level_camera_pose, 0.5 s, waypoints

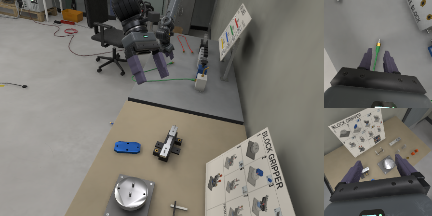R 16 316 544, 45 70 -55, -63 -18 -75, 94. L 143 666 1453, 37 85 37, 71 1 -71, 34. Base. Camera 1556, 8 62 78, 99 -13 0
R504579386545570445437482425094 L536667613537585537571501429034 B500500500

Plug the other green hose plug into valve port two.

L540677618532586540578500437038
